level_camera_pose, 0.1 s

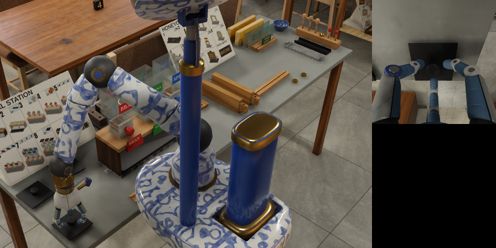R -378 1303 1121, 0 100 1, 31 1 -95, 44, tips 0 -30 147, 25 15 147, -26 15 146. Base. Camera 1342, 1 62 79, 100 -1 0
R406826530500600501531501405044t500500500i500500500m500500500 B500500500

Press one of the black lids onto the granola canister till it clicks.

R406829530499600501531501405044m500500501
